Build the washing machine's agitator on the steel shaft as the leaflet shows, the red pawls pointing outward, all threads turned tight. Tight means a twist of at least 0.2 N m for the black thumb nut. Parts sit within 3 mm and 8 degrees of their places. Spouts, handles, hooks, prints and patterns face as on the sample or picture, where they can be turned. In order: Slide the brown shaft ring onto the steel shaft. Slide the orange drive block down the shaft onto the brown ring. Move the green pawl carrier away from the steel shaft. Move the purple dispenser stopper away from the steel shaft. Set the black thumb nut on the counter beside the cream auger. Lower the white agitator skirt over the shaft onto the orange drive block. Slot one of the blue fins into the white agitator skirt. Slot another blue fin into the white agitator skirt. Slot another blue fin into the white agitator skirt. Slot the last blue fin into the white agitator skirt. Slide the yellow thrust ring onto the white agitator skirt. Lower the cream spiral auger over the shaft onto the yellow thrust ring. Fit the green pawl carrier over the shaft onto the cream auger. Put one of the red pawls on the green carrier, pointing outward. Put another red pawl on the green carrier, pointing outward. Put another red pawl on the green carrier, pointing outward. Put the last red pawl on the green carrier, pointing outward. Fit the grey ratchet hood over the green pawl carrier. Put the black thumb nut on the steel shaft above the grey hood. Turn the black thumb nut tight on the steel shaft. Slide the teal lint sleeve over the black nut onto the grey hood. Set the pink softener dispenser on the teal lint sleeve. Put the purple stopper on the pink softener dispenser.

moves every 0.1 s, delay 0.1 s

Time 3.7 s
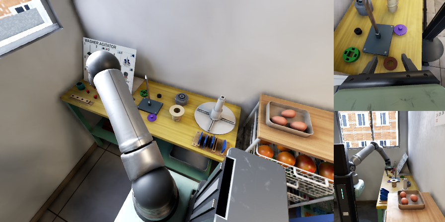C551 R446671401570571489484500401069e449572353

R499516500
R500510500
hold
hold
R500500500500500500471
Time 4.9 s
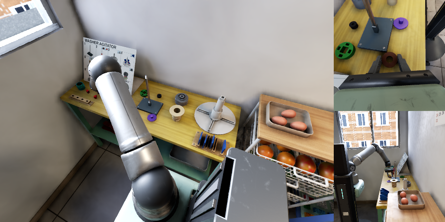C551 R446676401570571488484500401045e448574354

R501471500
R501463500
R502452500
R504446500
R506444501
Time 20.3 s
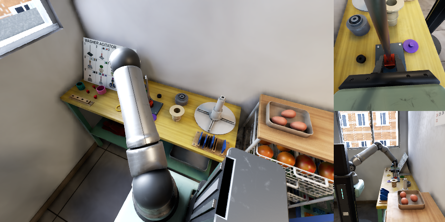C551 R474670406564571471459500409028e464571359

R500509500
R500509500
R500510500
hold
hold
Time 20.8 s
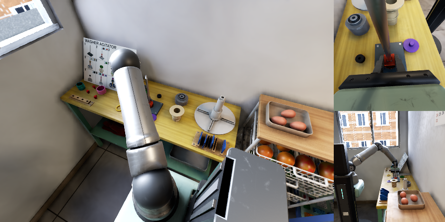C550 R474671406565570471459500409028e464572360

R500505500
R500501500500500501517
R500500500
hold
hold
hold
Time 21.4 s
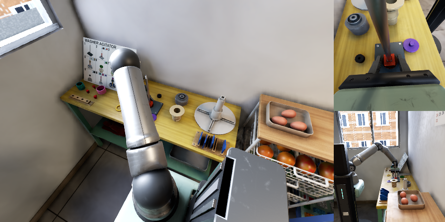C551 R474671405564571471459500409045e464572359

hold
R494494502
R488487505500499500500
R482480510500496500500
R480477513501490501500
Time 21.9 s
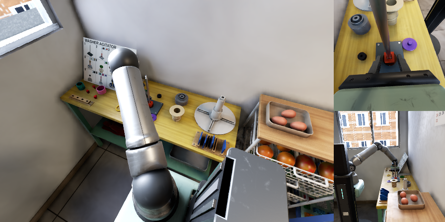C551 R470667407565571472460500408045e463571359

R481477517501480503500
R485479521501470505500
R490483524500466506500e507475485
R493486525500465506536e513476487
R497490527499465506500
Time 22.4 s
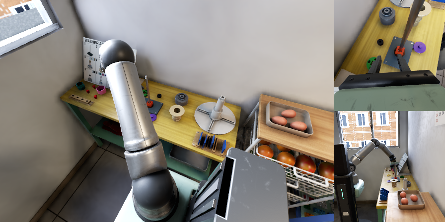C551 R462656418564576504507499400045e461561352

R500493527499465506500
R502499526498465505500
R501504523497465505500
R500511519496465505500
R499517515496466504500
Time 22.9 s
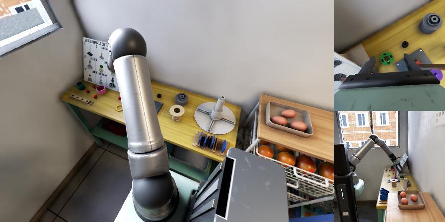C551 R462655432541583538568499427081e472552347

R499524510497472503500e522504508
R499528506497479503500
R500524503498488502500
R500517501
R499508500
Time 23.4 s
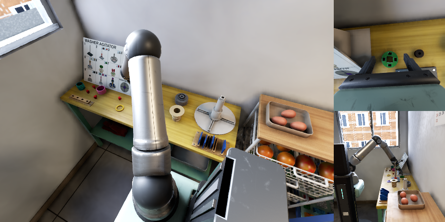C551 R462668436520587546591500459081e481555352

hold
R500500500
hold
R500502500
R500509500
R500516500
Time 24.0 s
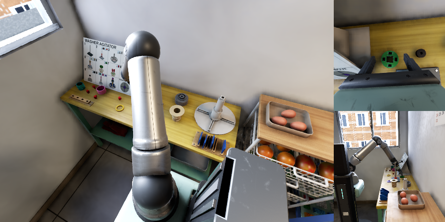C551 R461670436520587546591500459081e481556352

R500518501
R500515500
R499509500
hold
hold
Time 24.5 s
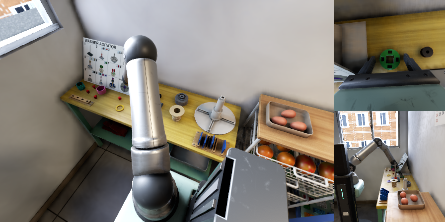C551 R461677436520587546591500459081e478560355

R501500500500500500471
hold
hold
hold
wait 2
R500491499
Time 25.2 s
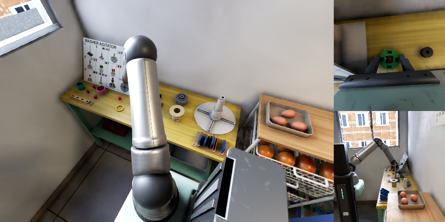C551 R461677436520587546591500459058e478560355

R499480499
R498468498500502500500
R496461495500504500500
R490458488500507499500
R483461481500510499500
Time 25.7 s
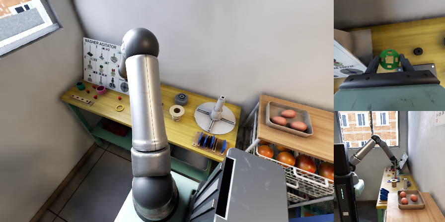C551 R460662434522586545589500455058e480553350

R473476472500512500500e487486484
R466492466499513500500
R457503469499512500500
R450509475500512500500
R446511487500511500500
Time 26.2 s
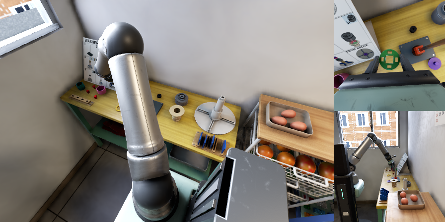C551 R438655418533587538575500434058e467548343

R444512498500510500500
R446514507500510500500
R451518512500510500500
R463526511500509500500
R476533508501507500500e478541513
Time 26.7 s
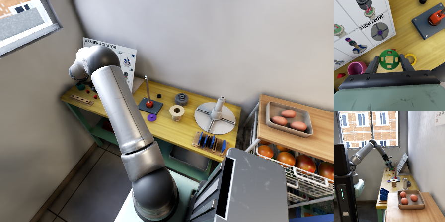C551 R413663421539587531563499422058e450564349

R488532504
R495526502500501501500
R498516501
R500510501
hold
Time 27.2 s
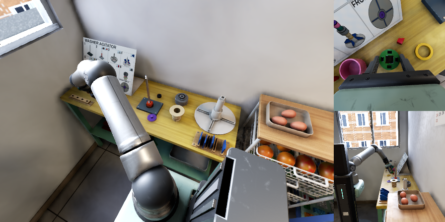C551 R408677422540587529558500419058e443579354

hold
hold
R500501500500500500523
hold
R500500500
hold
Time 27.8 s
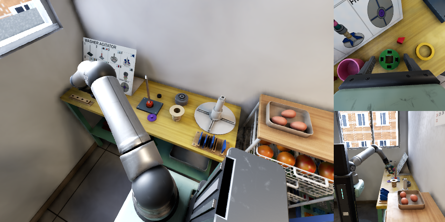C551 R408677422540587529559500419081e442579354

hold
hold
R501491500
R502480499
R507469496499499501500
R515464492498498502500
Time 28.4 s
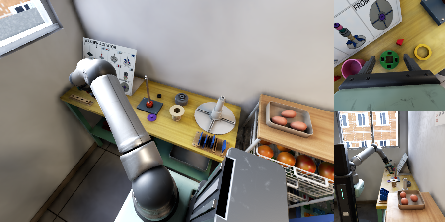C551 R409671422540587529559500419081e445573352

R528464484496497505500
R539468478494496507500
R546471475494496508500e552453483
R547474474493495508460
R549478473492495507460
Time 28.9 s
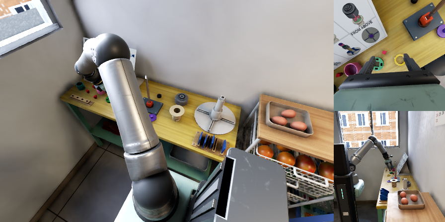C551 R428653411528593524564501423081e469548343

R550483472492495507468
R552490471492495508500
R553496470492495508500
R552503470492495507500
R551509471492495507500e536490481
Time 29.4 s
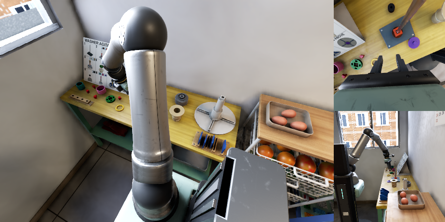C551 R453646397514598514571500430038e487535330

R546519474492495507500e535498492
R539529478492495506500
R525535485494496505500
R513536492496498503500
R505528497
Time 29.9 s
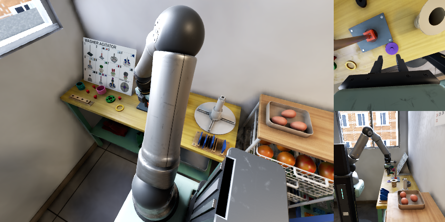C551 R475661383500600501577500437038e505537330

R502518500
R500509500
hold
hold
hold
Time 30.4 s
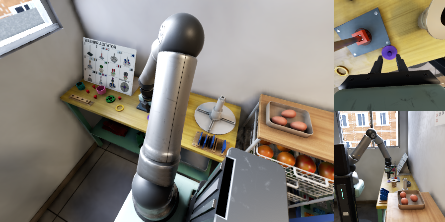C551 R476668383500600500577500437038e505539333

R500509500
R501517500
R501519500
R500515500
R500509500
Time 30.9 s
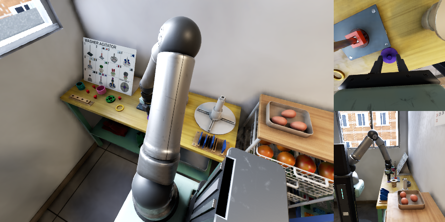C551 R476674383500600500578500437038e505542337

hold
hold
R500500500500500500469
hold
hold
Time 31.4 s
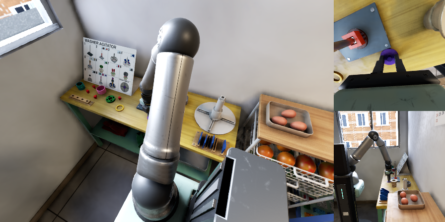C551 R476676383500600500577500437014e504543338

hold
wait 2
R501492499
R501484497
R502484489
R504489479
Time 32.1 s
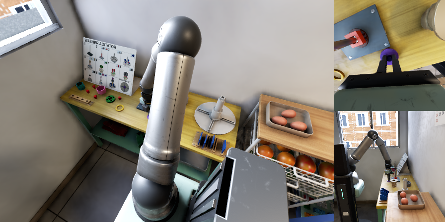C551 R477672382500600500577500437014e505541336

R506495471
R507503469
R506511477
R503515487
R501513495
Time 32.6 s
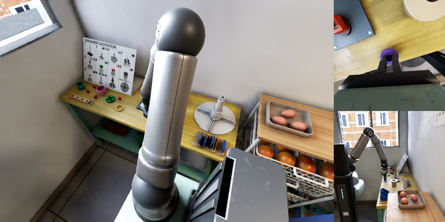C551 R480672368500600500577500437014e504536329

R500509499
R500505500
hold
hold
R500500500500500500524
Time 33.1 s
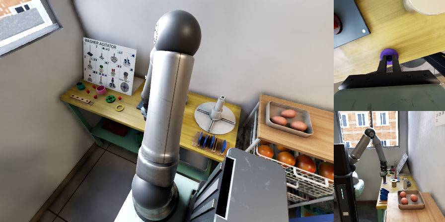C551 R480676368500600500577500437014e503537331

hold
hold
hold
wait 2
R500492500
R500482500
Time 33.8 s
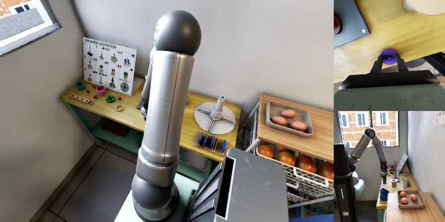C551 R480675368500600500577500437038e503537331

R501471501500502500500
R502464504499504501500
R507459509498509502500
R512459516496514504500
R518469525496517505500
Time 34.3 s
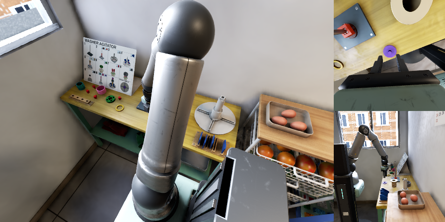C551 R482657371498600498571500429038e505530318

R524483534496519505513e521510509
R525497542496519505500
R522506548497518505500
R513510553497517505500
R503510555498517505500
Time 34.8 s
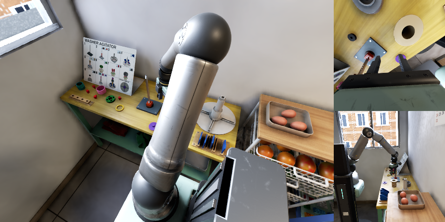C551 R494652392486599494542500409051e516536324

R493510555499516505500
R486509554499515504500
R483512549499513504500
R482515540500511503500
R487521528501508502500
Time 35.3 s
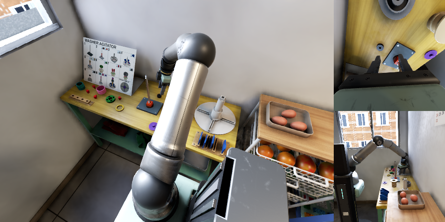C551 R488659422476597496514499401051e517557348

R491525516501505501500
R497522507
R499515502
R500507500
hold
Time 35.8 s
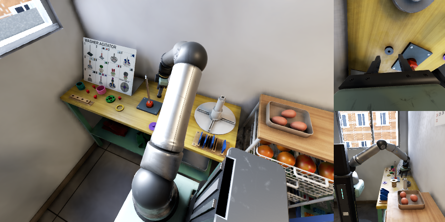C551 R486668427475597497509500400051e516564353

hold
hold
R500506500
R500512500
R500516500
R500516500
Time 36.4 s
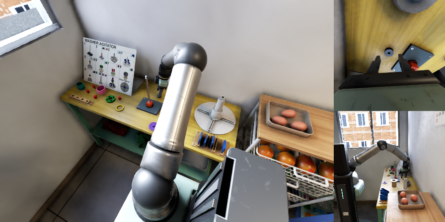C551 R486671427475597498509500400051e516565354

R500514500
R500510500
hold
hold
R500500500500500501470
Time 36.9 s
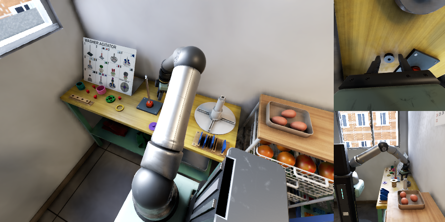C551 R486677427475597498509500400051e516568356

hold
hold
hold
hold
hold
R500492500
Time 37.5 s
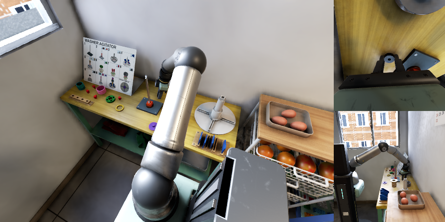C551 R486677427474597498509500400028e517569356

R501482500
R505472500
R511468499
R521471498
R532478497
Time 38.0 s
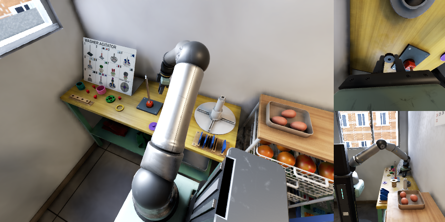C551 R489664427474597498509500400028e517563352

R543488495e522497487
R550496490e526499486
R551501481e526496483
R547501472e524490478
R539501462e520484473
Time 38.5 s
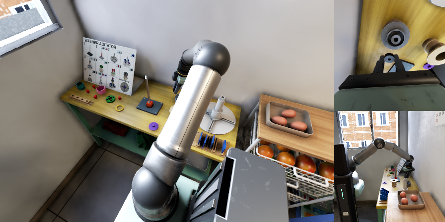C551 R514660420474596498509500400028e529560344

R531502456e516481470
R523506456e512484472
R517512461e510490478
R511522471e510499489
R507529481
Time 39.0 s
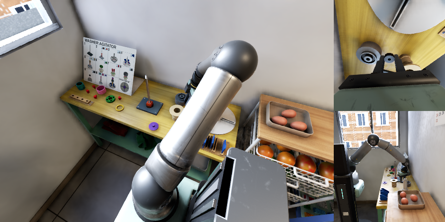C551 R528664398474597498509500400028e537551329

R503528491
R501522496
R500515499
R500509500
R500504501
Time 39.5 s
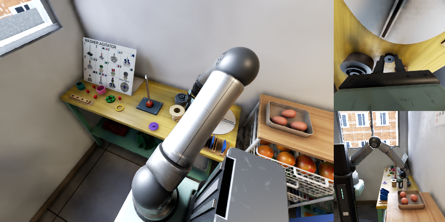C551 R529677394474596498509500400028e541556331

hold
hold
R500500500500500500523
hold
hold
